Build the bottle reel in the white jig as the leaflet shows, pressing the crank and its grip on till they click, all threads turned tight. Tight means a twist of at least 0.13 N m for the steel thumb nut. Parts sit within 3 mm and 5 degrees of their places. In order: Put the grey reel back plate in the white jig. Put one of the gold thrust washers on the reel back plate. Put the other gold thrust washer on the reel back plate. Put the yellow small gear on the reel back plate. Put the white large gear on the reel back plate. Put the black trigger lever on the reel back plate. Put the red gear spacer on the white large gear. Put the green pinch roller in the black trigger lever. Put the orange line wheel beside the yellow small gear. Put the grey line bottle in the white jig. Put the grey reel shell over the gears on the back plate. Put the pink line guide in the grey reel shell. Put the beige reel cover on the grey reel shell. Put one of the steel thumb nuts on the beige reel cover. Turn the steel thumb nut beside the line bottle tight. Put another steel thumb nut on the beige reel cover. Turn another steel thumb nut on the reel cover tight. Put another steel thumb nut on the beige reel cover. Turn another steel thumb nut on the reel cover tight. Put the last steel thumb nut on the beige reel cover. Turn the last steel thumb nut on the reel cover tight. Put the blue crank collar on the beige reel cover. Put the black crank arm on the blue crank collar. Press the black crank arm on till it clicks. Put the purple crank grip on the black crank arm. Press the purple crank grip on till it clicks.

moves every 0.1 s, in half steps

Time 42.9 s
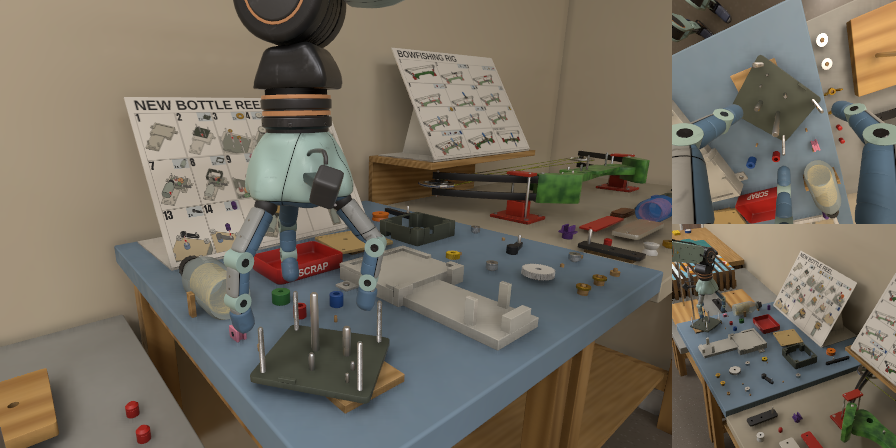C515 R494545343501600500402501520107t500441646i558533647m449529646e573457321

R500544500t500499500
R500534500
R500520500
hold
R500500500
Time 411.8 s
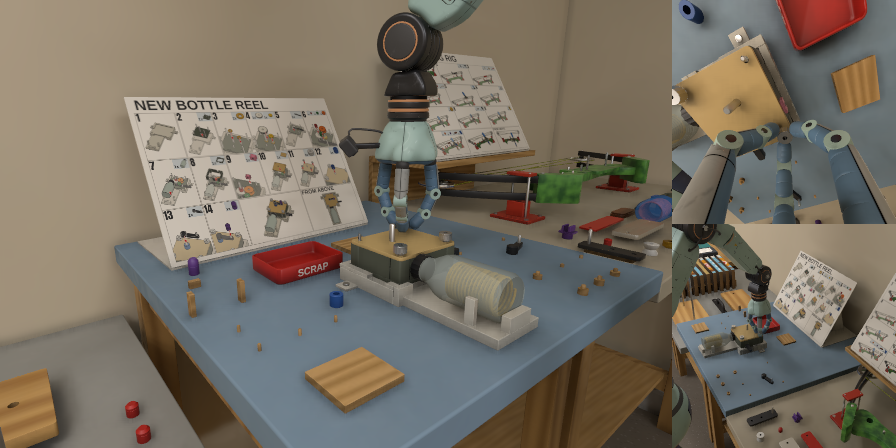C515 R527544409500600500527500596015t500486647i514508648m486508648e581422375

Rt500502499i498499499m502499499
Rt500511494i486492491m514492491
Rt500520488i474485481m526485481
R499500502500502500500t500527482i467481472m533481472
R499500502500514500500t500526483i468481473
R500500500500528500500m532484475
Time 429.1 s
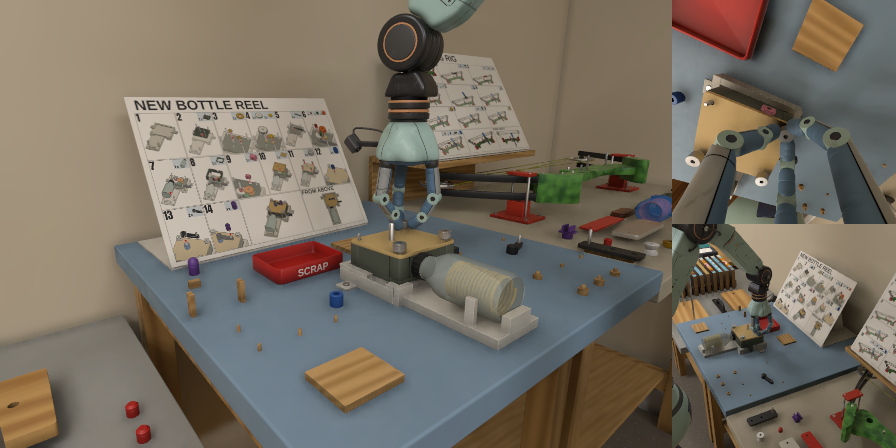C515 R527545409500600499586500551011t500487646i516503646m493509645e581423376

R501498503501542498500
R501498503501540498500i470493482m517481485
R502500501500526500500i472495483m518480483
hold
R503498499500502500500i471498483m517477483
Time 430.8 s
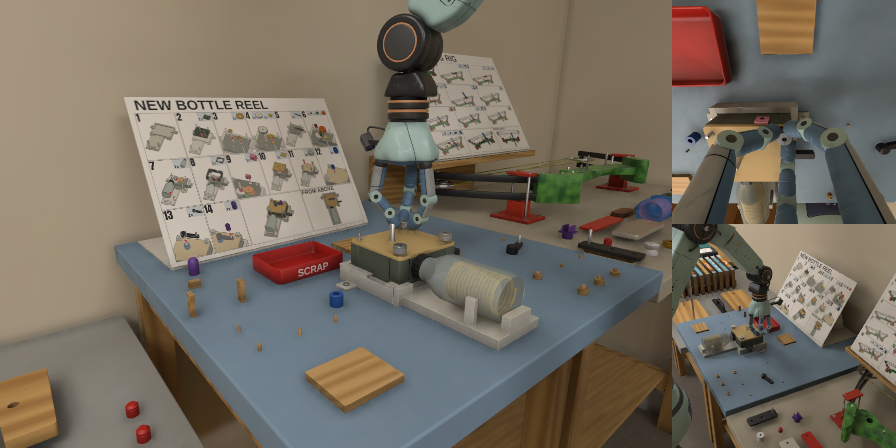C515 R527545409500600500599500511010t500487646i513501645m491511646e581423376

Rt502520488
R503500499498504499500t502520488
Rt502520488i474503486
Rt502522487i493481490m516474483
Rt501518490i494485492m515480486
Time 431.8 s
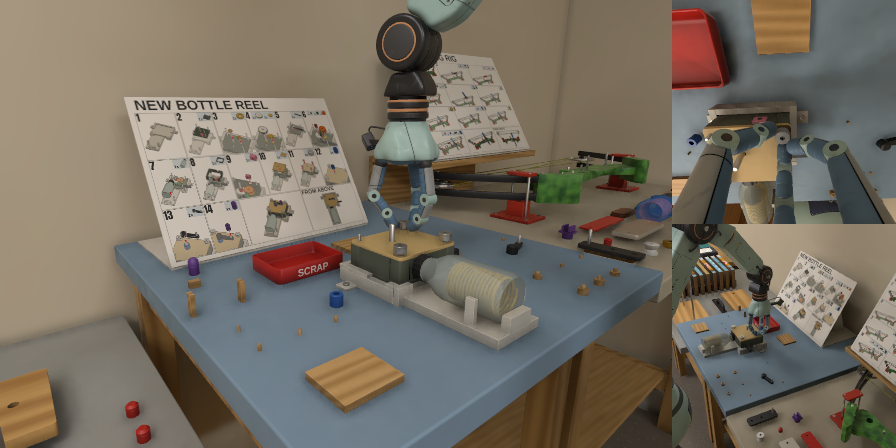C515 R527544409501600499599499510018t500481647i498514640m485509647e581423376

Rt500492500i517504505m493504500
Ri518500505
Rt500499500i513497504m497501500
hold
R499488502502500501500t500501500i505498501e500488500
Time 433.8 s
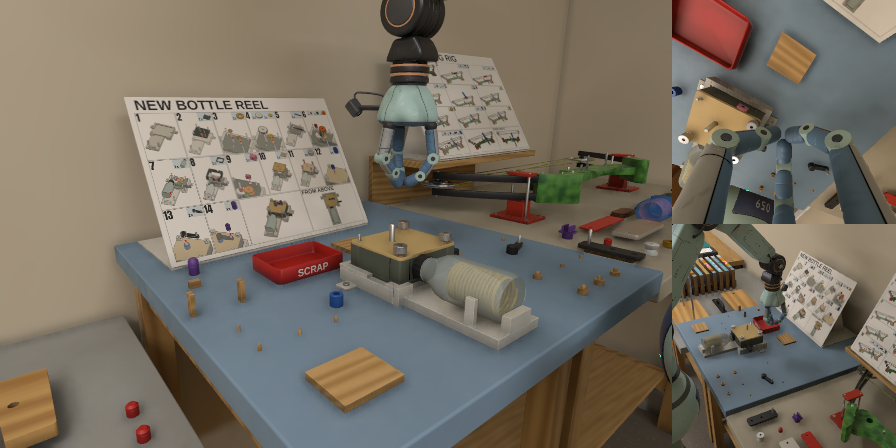C515 R528532425498600501573501569004t500488642i508505641m493504640e581413382

R509502569504414500500t500491504m489506506
R507500568506414501500
R506500570506412501500
R506500570507412500500i502501501
R506502570507414500500
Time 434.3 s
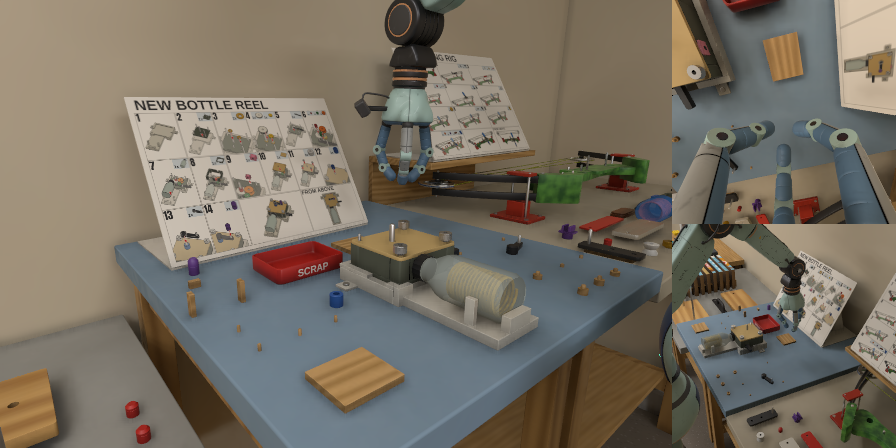C515 R530532444496600502499498600025t500479646i517510646m482510646e581418391

R507502568507414500500
R507502568508414498500
R506500570508414498500
R503500568510414499500
R501502567510414499500
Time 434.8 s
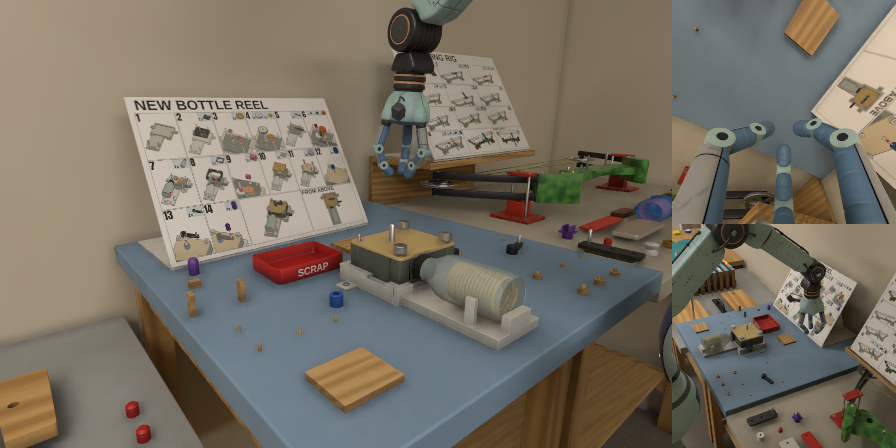C515 R531532463493600504426492567025t500479646i518510646m482510646e580425401

R497504564510412499500
R494504562512414500500
R491504560516414501500
R486506557518414502500
R480506554519414500500
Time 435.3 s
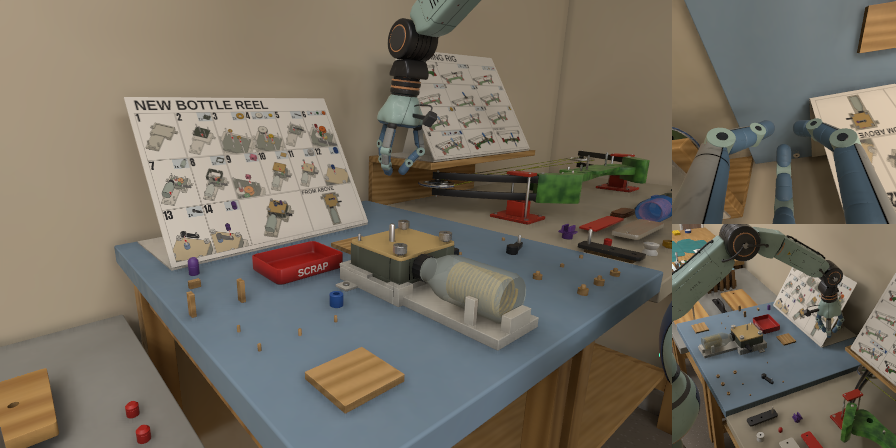C515 R529534480488599508401488490025t500479646i518510646m482510646e580434409

R475508551522414499500
R469508549523414500500
R463510548526416500500
R456514548531418500500
R449520548531424500500
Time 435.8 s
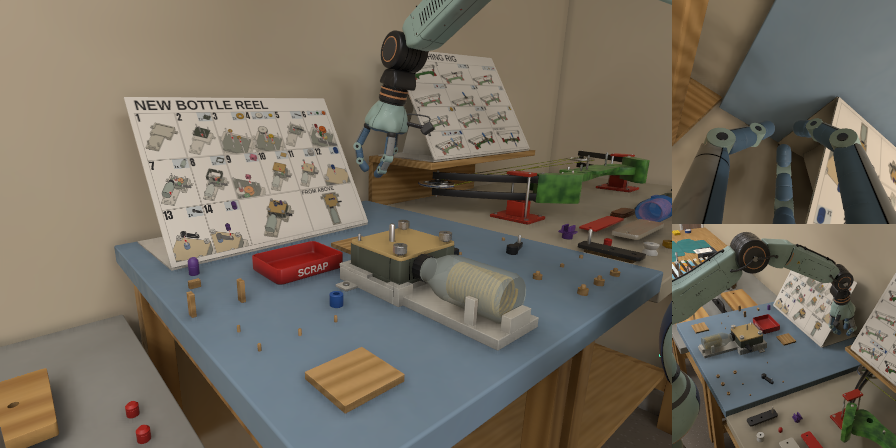C515 R520537494478596516440500420025t500479646i518510646m482510646e577444416

R444526548525446501500
R444532548518468504500
R452530543513486506500
R462526535508496505500
R478514520505500503500
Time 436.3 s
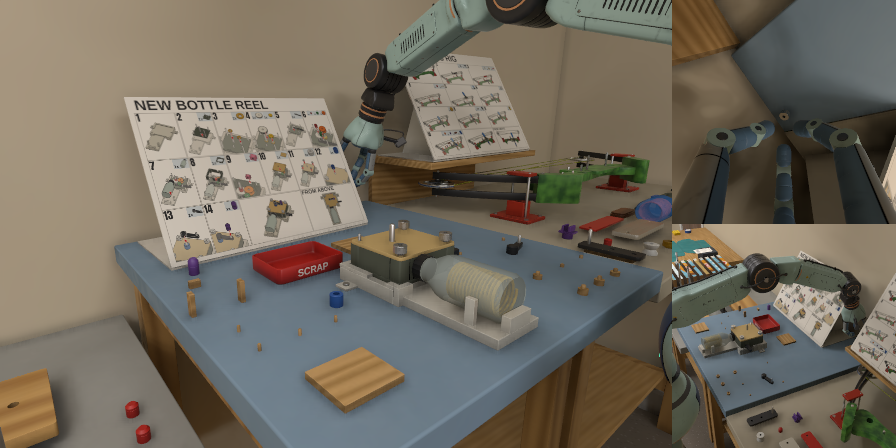C515 R506544507470592523465512407025t500479646i518510646m482510646e571462422

hold
hold
hold
R500502500
hold
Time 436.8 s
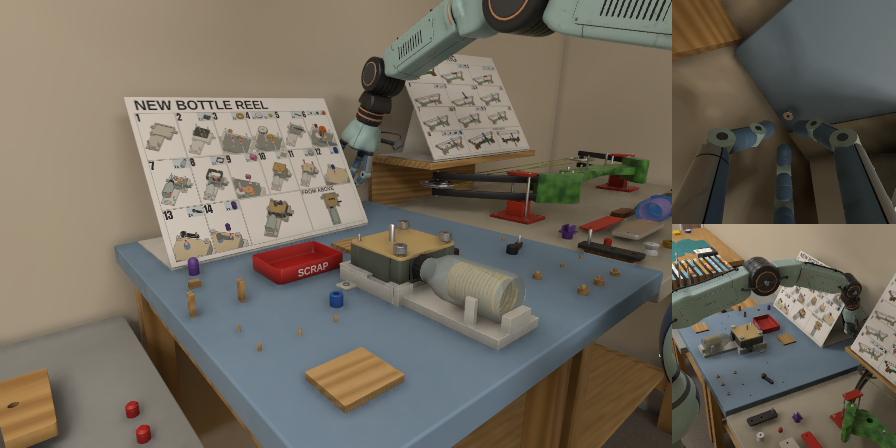C515 R505545507469592524464513407025t500479646i518510646m482510646e571464422

hold
hold
R490524501501502498500
R480548502
R476554504
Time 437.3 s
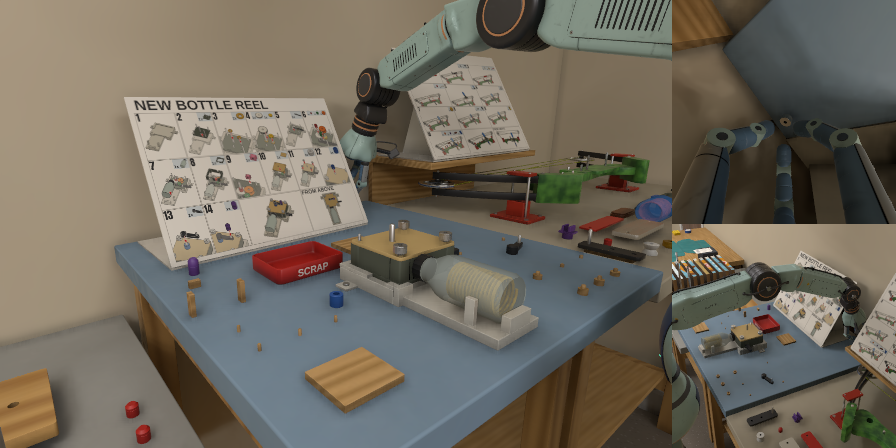C515 R503551508470592525464513408025t500479646i518510646m482510646e569469423

R481546507
R489536507
R494524506
hold
R499502502
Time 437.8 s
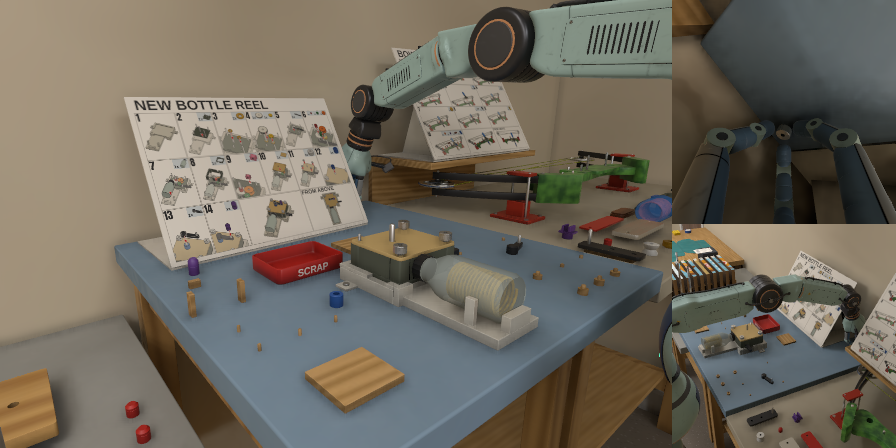C515 R500558509470592525464513408025t500479646i518510646m482510646e567480424

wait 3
R500500500
hold
hold
Rt500504500i496498500m504498500
R500502500
Rt500500501i499500500m501500500
Rt500502500i497498499m503499499
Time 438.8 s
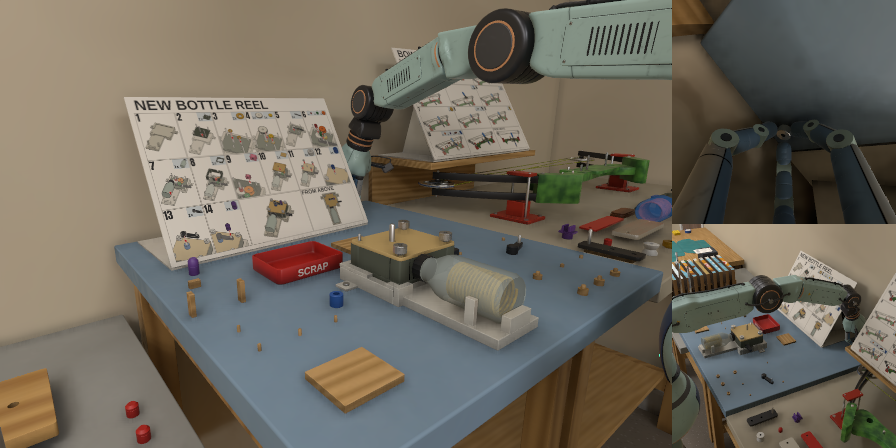C515 R500559509470592525464513408018t500483647i514508646m486509646e567481424

Rt500500501i500499500m501500500
Rt500503499i497498499m503498499
hold
Rt500501500i500500501m500500501
Ri501501501
R500502500
hold
R500502500
hold
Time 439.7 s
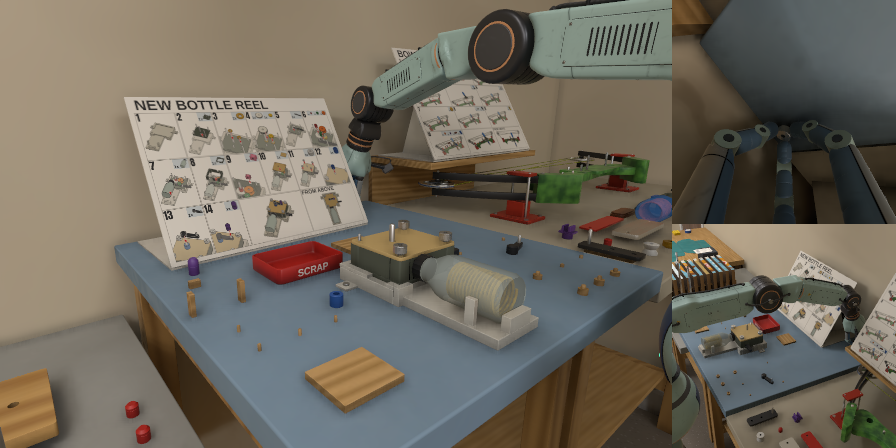C515 R500559509470592525464513408017t500484647i514508647m486508647e567481424

hold
R503500499499500497500
R507500497498500496500
R510500492496502495500
R516500489493502493500
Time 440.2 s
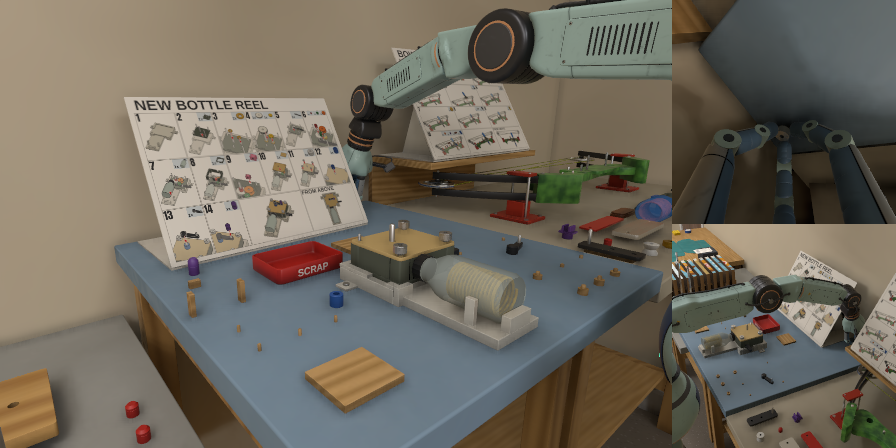C515 R502559508473593524463513408017t500484647i514508647m486508647e567481424

R524500484492500490500
R528502482490500489500
R532502480487500487500
R534504476486500484500m501500499
R536504476486500484500
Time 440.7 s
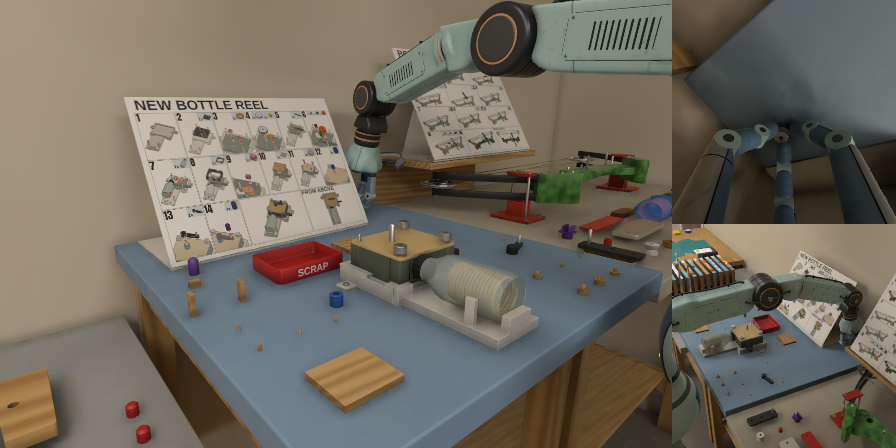C515 R511559502485598513464507407017t500483647i514508647m485509647e568478424

R536502476486500484500
R536502476485500483500t500501499m501499499
R534502476486500484500
R532502480489500488500m501498500
R529500480492498490500
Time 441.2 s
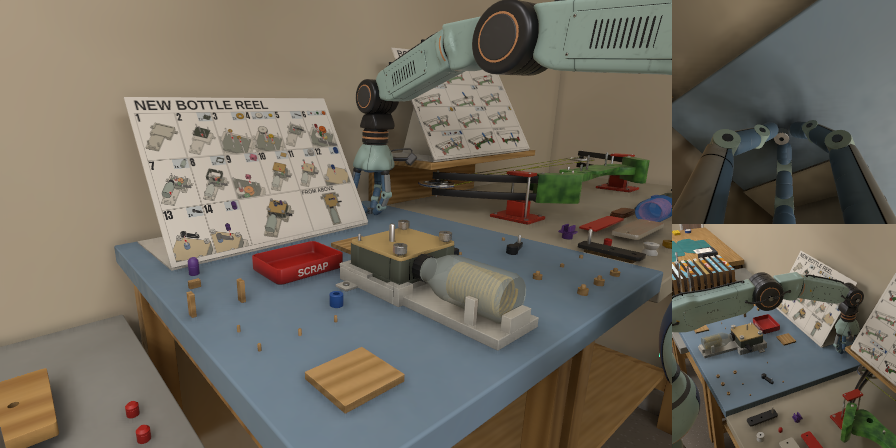C515 R520560496497600501465500406017t500484646i514508647m485509647e569477424

R524500484495498492500
R520500487
Rm502499499
R504500498
Rt500501500
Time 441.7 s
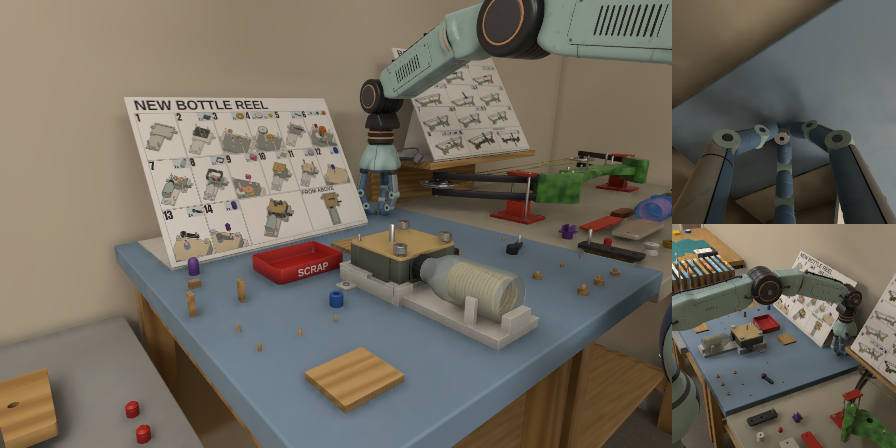C515 R524560493500600500466500406017t500483646i514508647m486509647e570472424

hold
Rm501498499
hold
hold
hold
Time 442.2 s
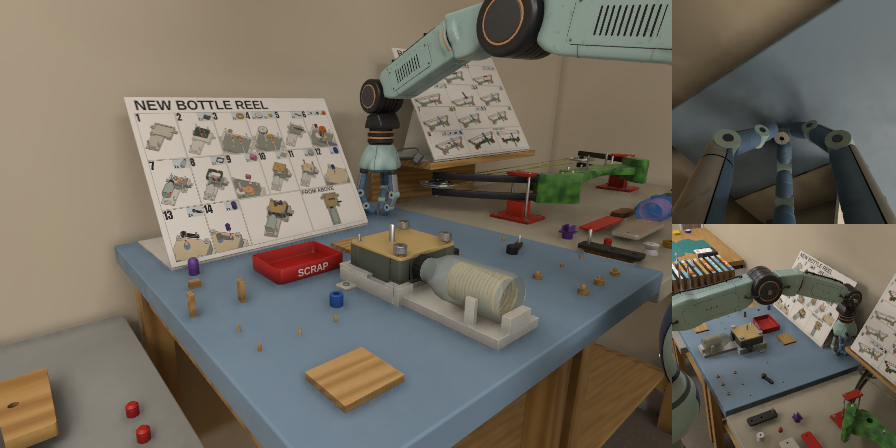C515 R524560493500600500466500406017t500483647i514508647m486508646e570472424

Rm501498500
Rt500502500
hold
hold
Rt500498499i503502500m498500499
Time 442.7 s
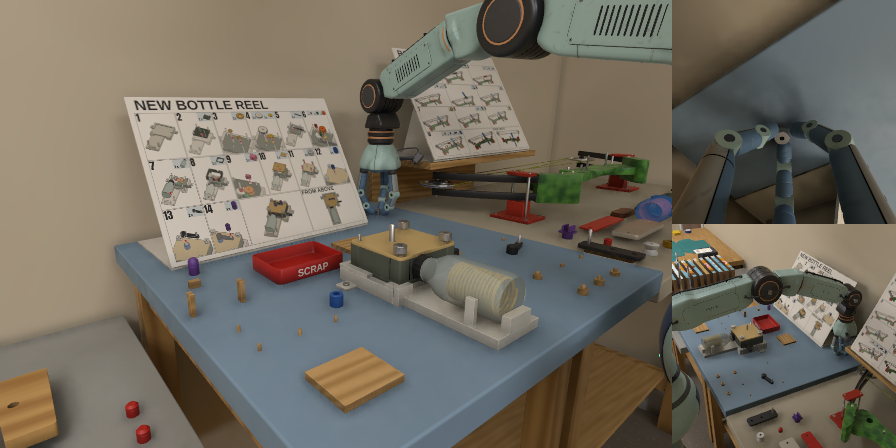C515 R524560493500600500466500406017t500484647i514508647m486508647e570472424

Rt500497499
Rt500497499i502501500m498501499
Rm498501500
Rt500499500
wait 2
R496500502t500504501i496497500m504499501
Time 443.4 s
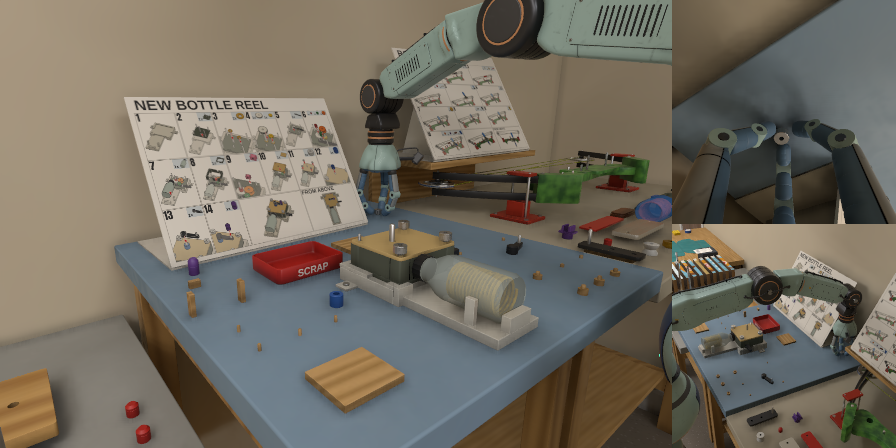C515 R524560493500600500466500406022t500481646i517510647m483509646e570472424

R495500504
R496500502t500505500i495497500m504498500
Rt500506500i495497500m505497500
Rt500501500i499500500m503498500
Rt500504498i495497497m505497497
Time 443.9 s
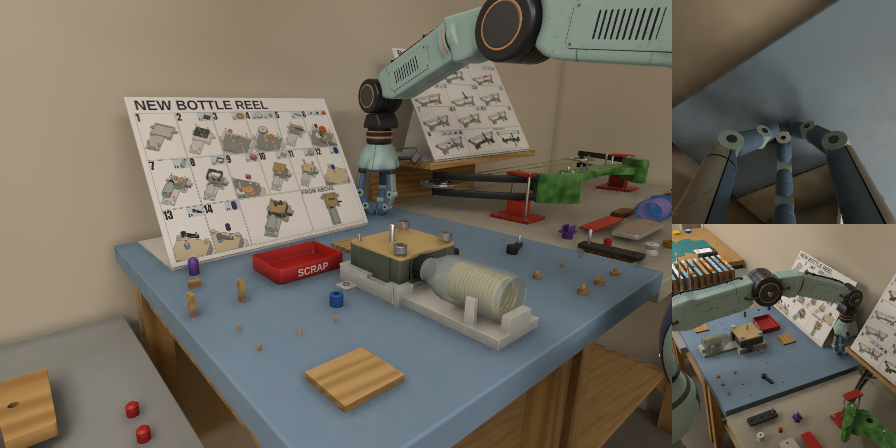C515 R523559494500600500466500406014t500485648i513507648m487508648e570473424

Rt500505497i493496496m507496496
Rt500505497i494497496m505497496
R501498498t500504498i496498498m504497498
R506480490
R513462475
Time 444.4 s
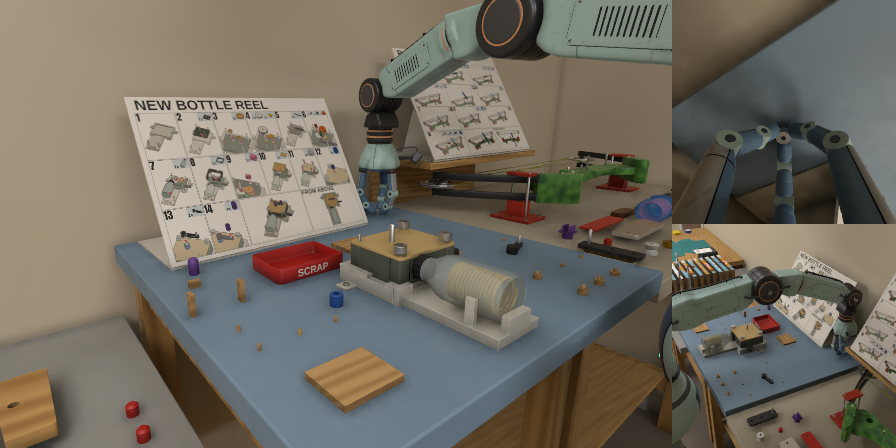C515 R524558493500600500466500406013t500485647i512507647m487508647e570470423

R526454450502498501500i496497498
R538456425500496500500
R541458412498492499500
R535460406499488497500i495497497m506497497
R520464404499480497500t500504498i495496497
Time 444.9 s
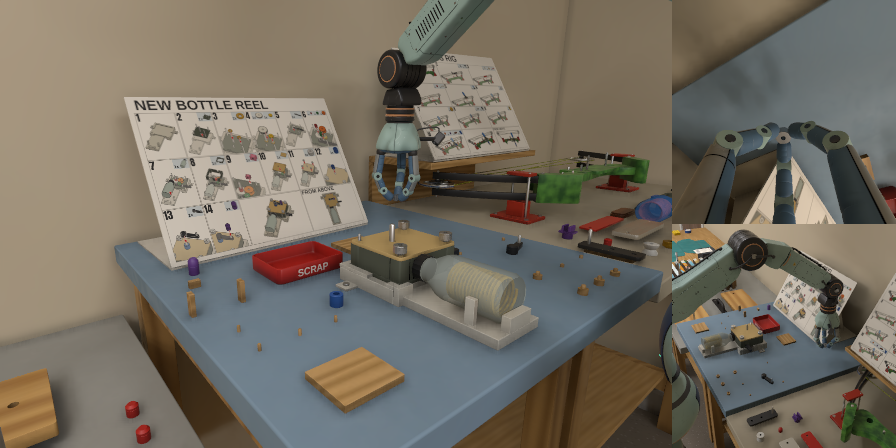C515 R533546473500600501471501404013t500485647i512507647m487508647e576439411

R504470399498472499500
R487476393498460499500
R473480389498452499500
R461484388498448499500
R455486387498444499500
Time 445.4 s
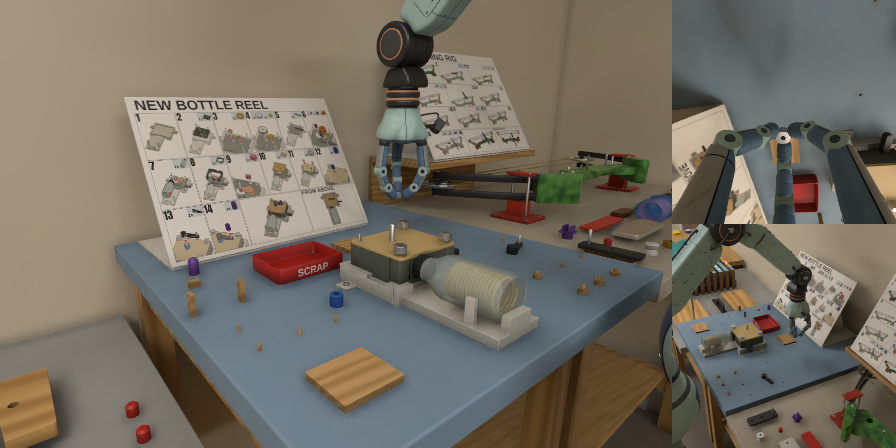C515 R528539444500600501509501400013t500485647i512507646m487508647e576423394

R454488389498442499500
R456488390498444499500
R455488387498444499500
R455488387498444499500
R456488390498444499500
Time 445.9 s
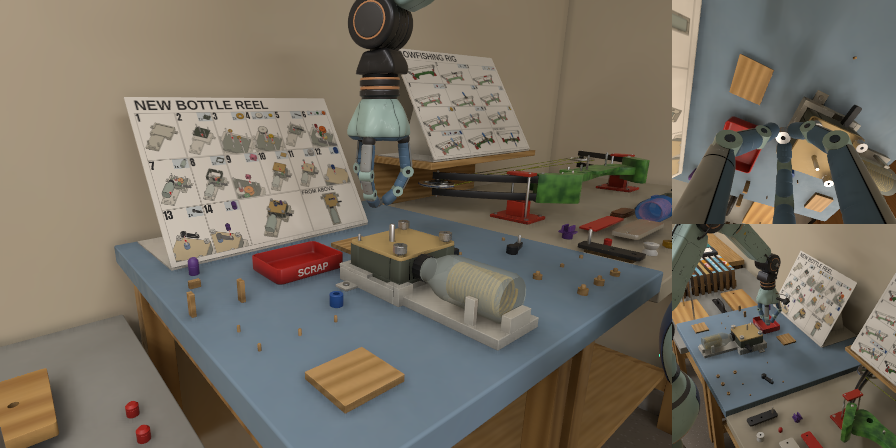C515 R516536413501600501560500420013t500485647i513507646m487508647e573416379

R457492395497448501500
R469514424497462501500
R483530459497478501500
R493524484
R498510496
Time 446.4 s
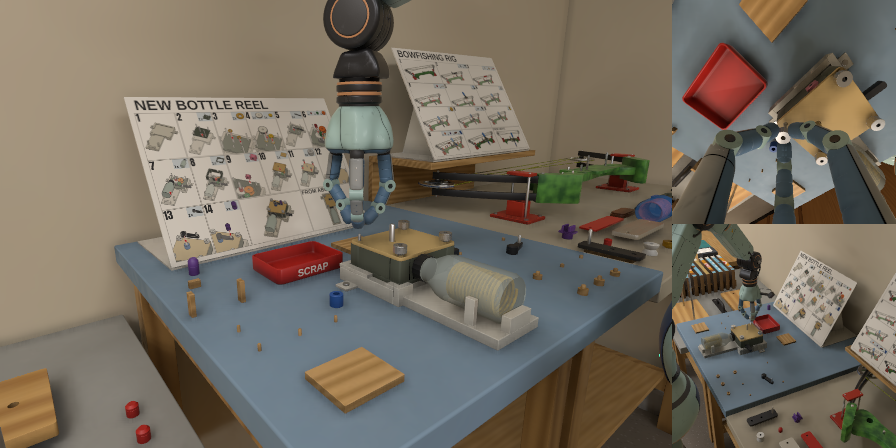C515 R509539395501600500581499442013t500485647i513507646m487508647e568417372

R500502500500500500500
hold
hold
Ri494498498m505496497
hold
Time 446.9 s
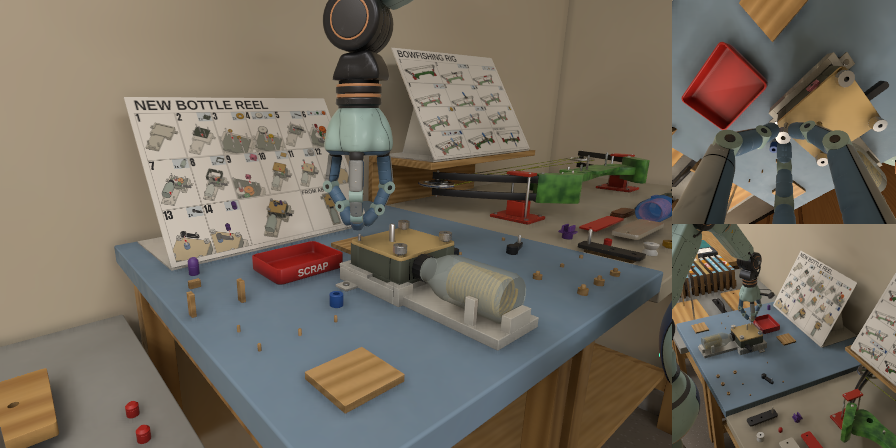C515 R509540395501600500581499442013t500485647i512507646m487508647e568417372

hold
R502508501
R503516502t500503499i496497498m504497498
R503520502500498500500
R503518499
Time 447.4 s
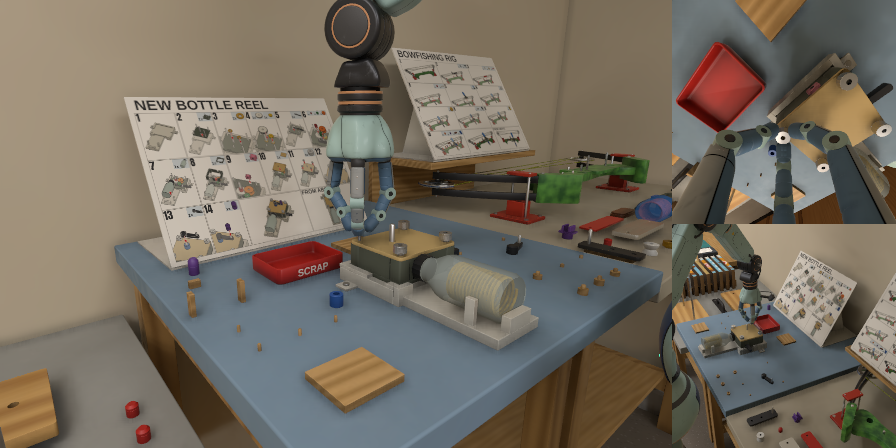C515 R509542396500600500582499442013t500485647i512507647m487507646e567418373

R501512498i497498498
R501508498t500505498
Ri496498498m505498498
Rt500506497
R500504500498508499500m505497498
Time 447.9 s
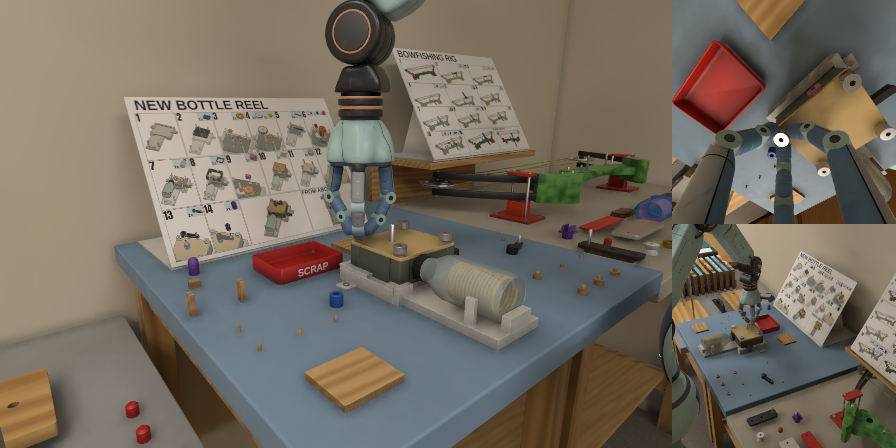C515 R509543396500600500582499443013t500484647i512506646m487507646e566419373

R501504498498546499500i496497498
R501504498500588500500
R501504498500606500500
R499504497500610500500
R498502499500610500500
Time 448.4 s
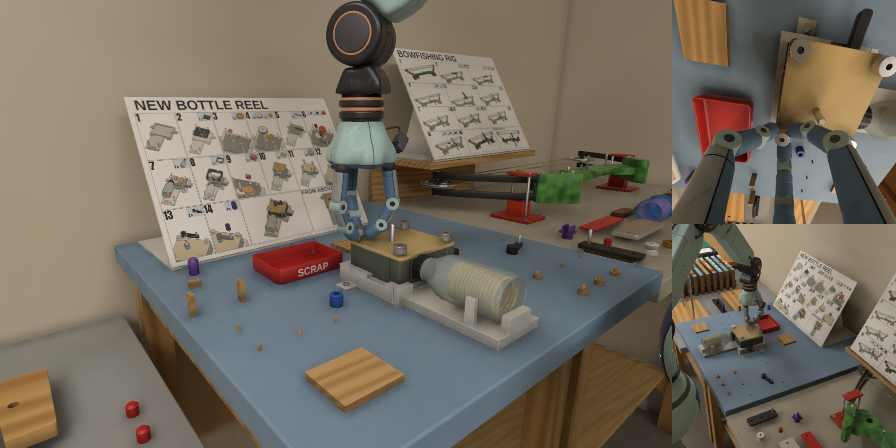C515 R509544395500600499520499402013t500485646i512506646m488508646e566419373

R498498499498612499500
R498498499498610499500
R497500501500610500500
R498500499500608500500
R498500499498610499500
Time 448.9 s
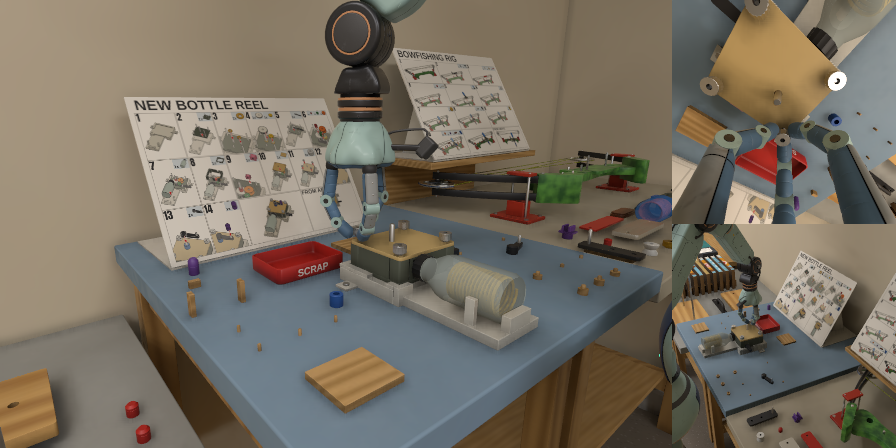C515 R509544395500600499425500434013t500485646i513506646m488508646e566419373

R497500501498610499500
R499500502500610500500
R500500500500608500500
R499500502498610499500m504495498
R499500502498608499500
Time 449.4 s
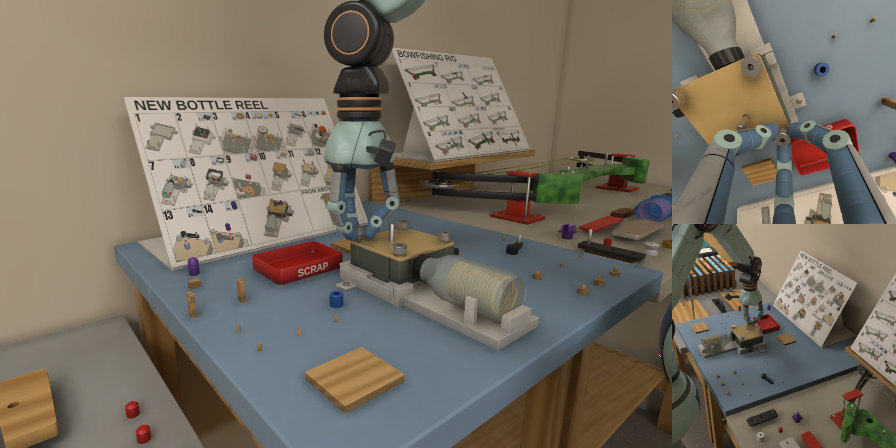C515 R509544395500600499405501531013t500485646i513506646m488507647e566419374

R499500502500610500500
R500500500500610500500
R500500500500612500500
R501500503498610499500
R501500503498610499500
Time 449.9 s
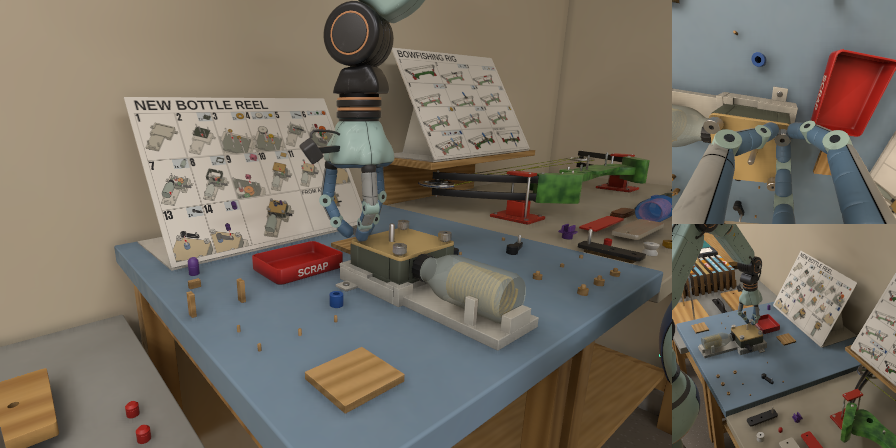C515 R509544396500600499469501595013t500485646i512506646m487507647e566419374

R500500500500610500500
R500500500500610500500
R502500501500610500500
R502500501501608498500
R500500500500608500500
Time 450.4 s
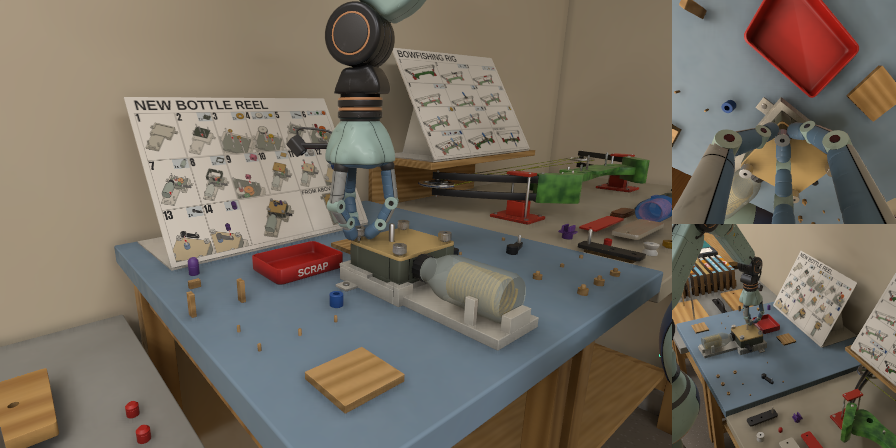C515 R509544396501600499574500567013t500485646i512506646m487507647e566419374

R501500498500610500500i497497499m506496497
R501500498498610499500
R500500500498602499500
R500500500500564500500
hold
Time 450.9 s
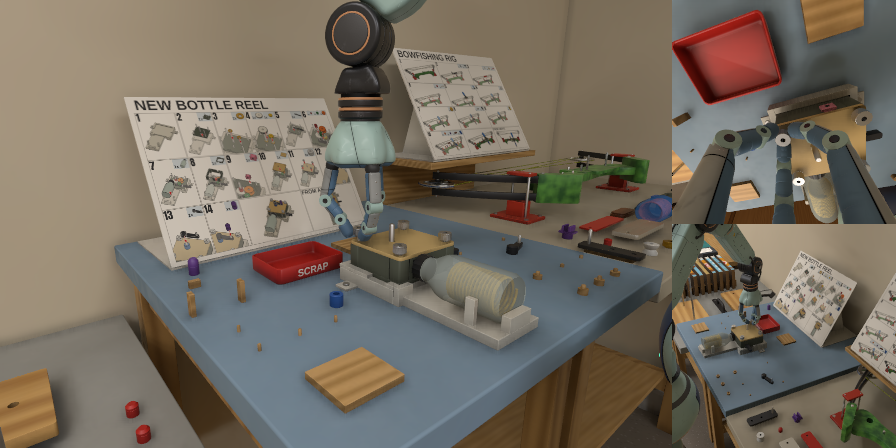C515 R509544396500600499599499487013t500485646i513507647m487507647e566419374

R500500500500504500500t500504498m504496497
hold
Rt500504499
Rt500503499i498498499m503497499
Rt500501500i499499500m501499500
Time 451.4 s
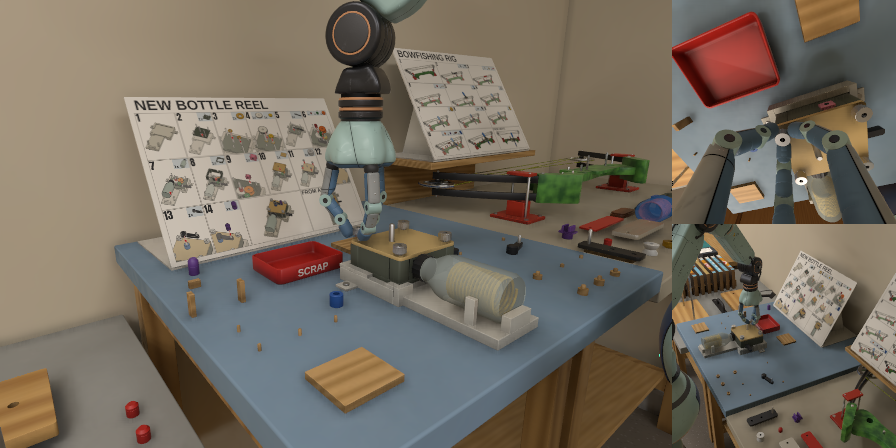C515 R509544396500600499598500482013t500485647i513506647m487507646e566419374

R500500500500492500500t500499500i501501500m499501500
R500500500500452500500t500497500i502501500m498501500
R500500500503412499500
R501500498503394499500
R499500497500388500500t500501500i502501500
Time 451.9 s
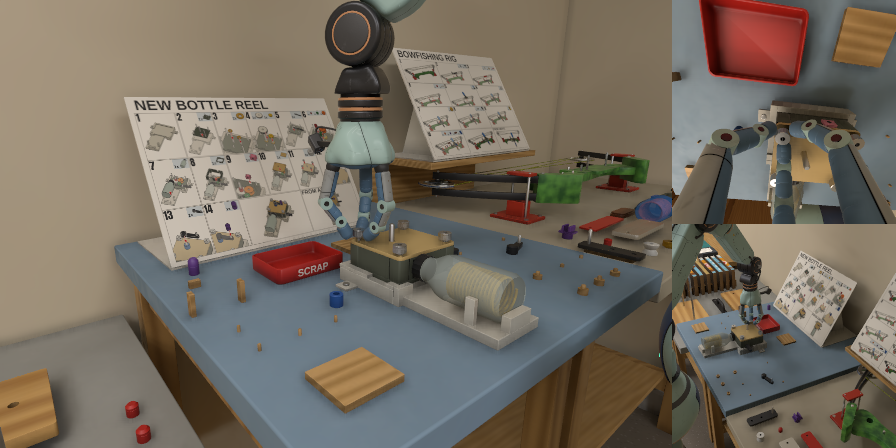C515 R509544396501600500593499537018t500482647i515507647m485509647e566419373

R499500497500388500500t500501500
R500500500500390500500i501501500
R500500500500390500500
R500500500500390500500m499501500
R500500500500390500500
